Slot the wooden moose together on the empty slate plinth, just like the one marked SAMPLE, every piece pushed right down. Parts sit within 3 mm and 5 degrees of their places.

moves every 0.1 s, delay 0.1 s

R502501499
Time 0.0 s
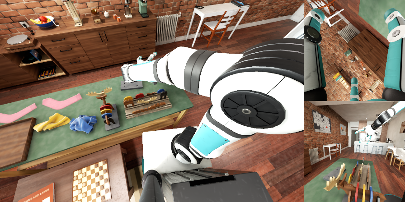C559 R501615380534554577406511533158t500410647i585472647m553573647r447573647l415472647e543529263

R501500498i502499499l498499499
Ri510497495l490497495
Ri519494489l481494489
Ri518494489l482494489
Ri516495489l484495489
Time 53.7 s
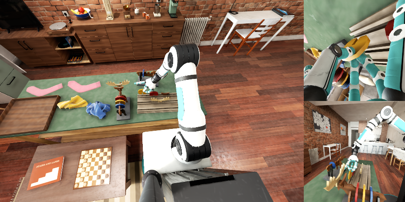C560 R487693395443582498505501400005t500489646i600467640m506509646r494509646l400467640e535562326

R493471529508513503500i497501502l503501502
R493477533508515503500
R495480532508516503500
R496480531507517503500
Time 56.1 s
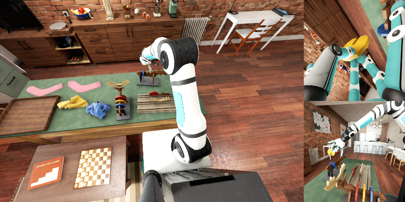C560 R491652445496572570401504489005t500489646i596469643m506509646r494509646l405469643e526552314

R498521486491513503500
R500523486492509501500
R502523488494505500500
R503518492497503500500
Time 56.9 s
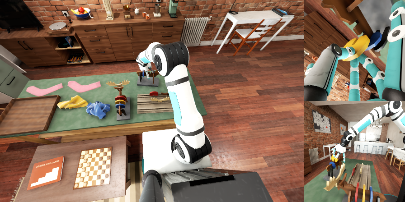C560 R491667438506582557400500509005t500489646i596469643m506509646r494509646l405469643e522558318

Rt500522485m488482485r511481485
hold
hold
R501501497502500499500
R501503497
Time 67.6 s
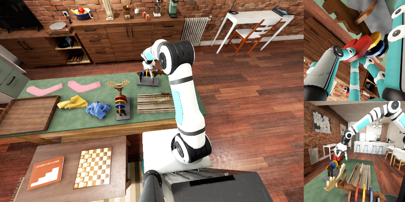C560 R499666438505587549400501510006t500491646i600468640m507510645r493510646l411471645e526557319

R502505498503499499500
R501506497
R501508498
R502510498
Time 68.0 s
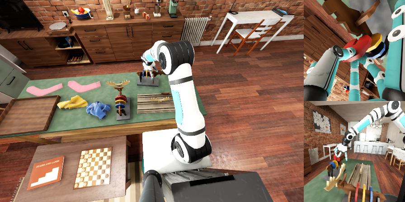C560 R500668438506585552400502508006t500491646i600468640m507510645r493510646l411471645e526557319

R502513498
R501516498
R501521498
R502523497
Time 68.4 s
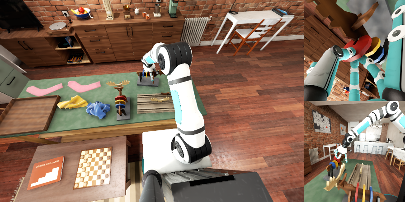C560 R500673438506585552400502508006t500491646i600468640m507510645r493510646l411471645e525559321

R502519497m493481488r509478485
R501513497
R501507497
hold
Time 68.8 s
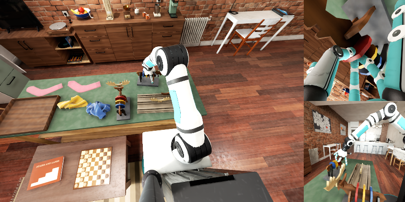C560 R500682438506585552400502508006t500490646i600468640m507510645r493510646l411471645e524563324

hold
R502501498t500512493m497490495r505488493
R502502498t500501500m500499500r501500500
Rt500499500m500501500r500501500
Rm501501500r499501500
Rt500500499
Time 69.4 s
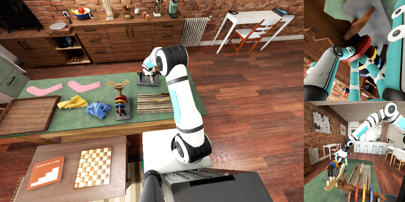C559 R500682438506585552400502508009t500489647i600468640m507511646r493511647l411471645e524563324

Rt500500499m501500499r499500499
R501495496t500495499i501500499m503504499r497504499l498499499
R501488494t500489499i507498495m507508500r494508499l488496493
R501477490t500488500m508509501r494508500l482494489
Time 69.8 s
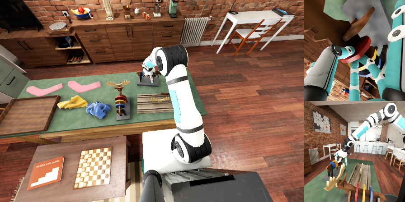C560 R500682438506585552400502508013t500487646i600468640m508513645r492512646l411471645e524563324

R502470486500502500500t500492501i509497493m505505502r496505501l483494488
R510472479499507500500t500498501i507498494m501501501l489496491
R518480474498513500500i506498495l495499496
R521490475498517500500l492498493
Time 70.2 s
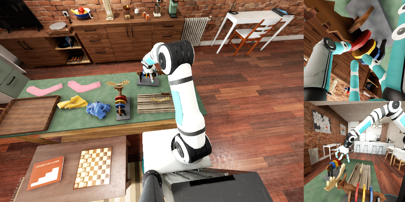C560 R501671432508585552401502513032t500476647i609465633m515520647r486519646l394465635e526555317

R521498478498518501500i503499497l493498493
R521504480498519501500l496499496
R522506481498519501500
R522508481497519501500
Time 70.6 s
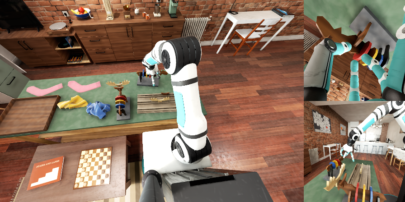C559 R510669423519587546407501538031t500477647i612464630m514519646r486520646l388464630e527550312

R521508482498519501500
R521510482498519501500
R521511483498519501500
R521512484498519501500
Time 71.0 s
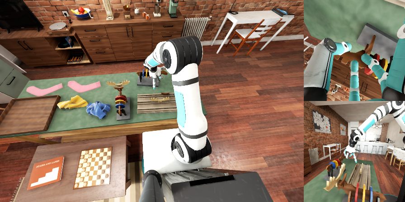C559 R519673415529589536422501562031t500477647i613464629m514519646r486520646l388464629e528550313

R521512484498518502500
R520513484499518502500
R520514484499519502500
R520515485499519502500
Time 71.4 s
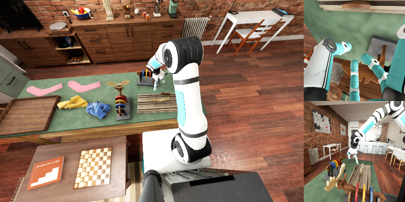C559 R528678408535590524442500582031t500477647i613464629m514519646r486520646l388464629e529552315

R519516486499519502500
R519517486499518502500
R518518486499518502500
R517520487500518502500
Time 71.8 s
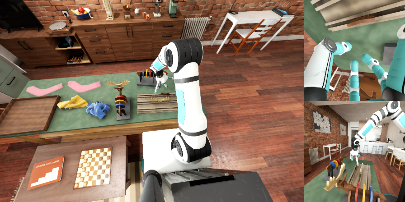C560 R536685402538592512468500595031t500477647i613464629m514519646r486520646l388464629e532554318

R515522489500516502500
R512524491500512502500
R509525493500508502500
R506520495500504501500
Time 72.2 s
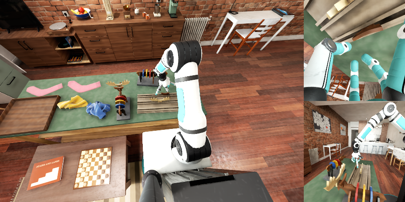C559 R542694398537593503491500600031t500477647i613464629m514519646r486520646l388464629e534559323

R503512498
R501506499
hold
hold
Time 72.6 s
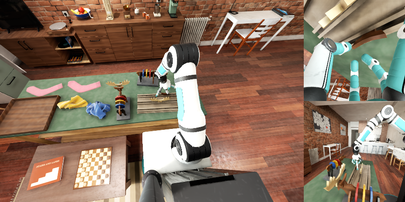C560 R543701397536593502494500600031t500477647i613464629m514519646r486520646l388464629e534562326

hold
R502507499t500504500m498498500r502497500
R502515499t500505500m497496500r503496500
R502519499t500505500
R502519499t500505500m497496500r503496500
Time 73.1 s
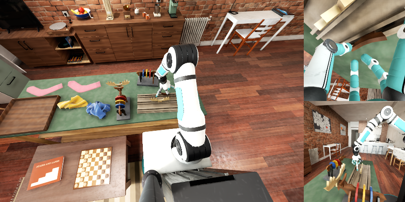C559 R543704397536593502494500600026t500480647i613464629m513518647r487518647l388464629e534564328

R502516498t500505500m497496500r503496500
R502511498t500505500m497496500r503496500
R501506498t500505500m497496500r503495500
R501503499t500505500m497496500r503495500
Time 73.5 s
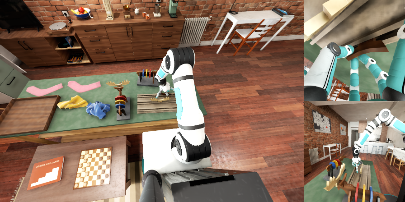C560 R544711397536593502494501600015t500486647i613464629m509513647r491513647l388464629e533568330

Rt500505500m497496500r503495500
Rt500505497m498496497r503496497
Rt500514490i496501504m493489492r508489491l504501503
R501500498t500522483i494502505m489483486r512483485l506502505
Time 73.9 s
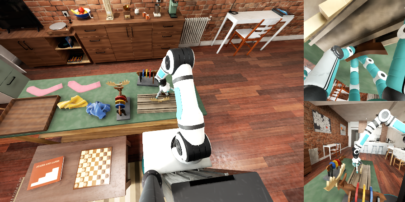C559 R543711397536593502494500600009t500488648i613464629m507511648r492511648l388464629e533569331

R501495498t500524482i494502505m488482485r513482485l506502505
R501489499i494502505m488482486r512482486l506502505
R501478500i494502505l506502505
R500469501500499500500i494502505r511482486l506502504
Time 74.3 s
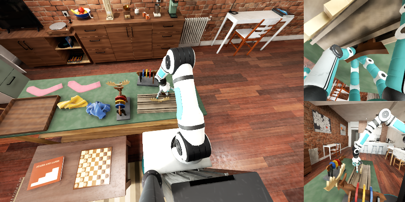C560 R543709397536593502494500600006t500490646i607466635m506510646r494510646l394466635e533567330

R498463506500494500500i494502504l506502504
R495462512500487500500i495502504l507502504
R493467515500484500500i496501503l507502504
R493474515500482500500i496501502l507502504
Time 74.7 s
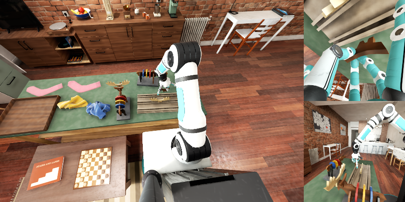C559 R542694400535593505484500599006t500490646i600468640m506510646r494510646l401468640e534559323

R493477516500481500500i500499500m489482486l506502503
R493478517500481500500i501499499l505502503
R493479517500482500500i499500500l504501502
R493479517500482500500i500501500
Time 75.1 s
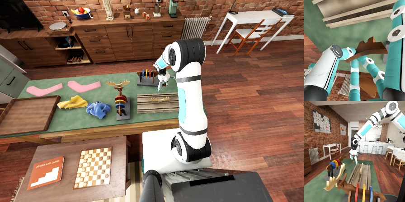C559 R539684407533593514461500592006t500490646i598468641m506510646r494510646l408470643e534554319

R492479518501482500500i498501501
R492480518501482500500i497501502r510482486
R492481519500481500500
R492482520500481500500
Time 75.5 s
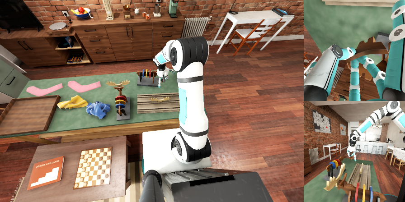C559 R534674417527593523435500576006t500490646i596469642m506510646r494510646l411471645e535552317

R492483520501482500500
R491483520501482500500
R491483520500481501500
R491484521500481501500
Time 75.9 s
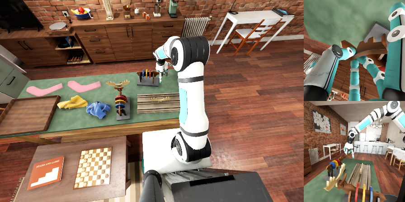C560 R530667426520593530416501554006t500490646i594469644m506510646r494510646l411471645e535552317

R491486522500481500500
R490488522500482500500
R490490523501482500500
R490494524501484500500i501500499m490482486
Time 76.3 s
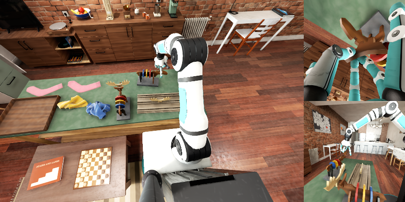C560 R525660437511594534404501529006t500490646i594469644m506510646r494510646l411471645e536555319

R492504520500488501500
R494513514500492501500
R498514507i498501501m490482487
R500510501
